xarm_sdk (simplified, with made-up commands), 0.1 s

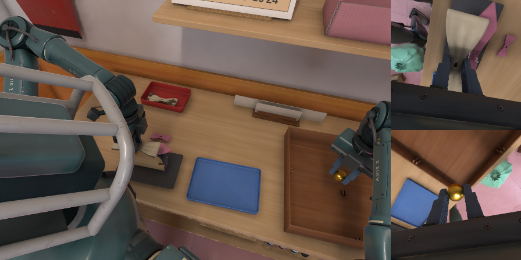R 513 -391 233, -1 0 -100, -27 -96 1, 26. L 284 120 194, 1 0 -100, 91 40 1, 19. Base. Camera 43 -272 783, 51 37 -77, 60 -80 1
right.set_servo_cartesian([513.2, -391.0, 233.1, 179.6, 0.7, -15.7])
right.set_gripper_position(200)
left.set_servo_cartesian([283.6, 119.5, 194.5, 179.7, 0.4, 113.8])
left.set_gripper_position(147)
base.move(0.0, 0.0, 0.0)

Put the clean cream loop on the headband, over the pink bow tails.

right.set_servo_cartesian([513.5, -390.9, 233.1, 179.7, 0.7, -15.7])
right.set_gripper_position(0)
left.set_servo_cartesian([304.2, 128.5, 193.5, 179.7, 0.4, 113.9])
left.set_gripper_position(110)
base.move(-0.1, 0.0, 0.0)
